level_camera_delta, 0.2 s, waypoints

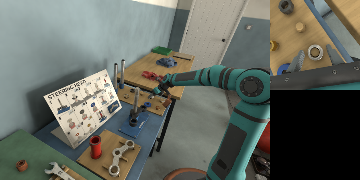R 207 620 939, -40 86 31, 72 8 69, 62. Camera 642, 6 52 85, 99 -11 0

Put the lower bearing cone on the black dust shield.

R500500500500500500468
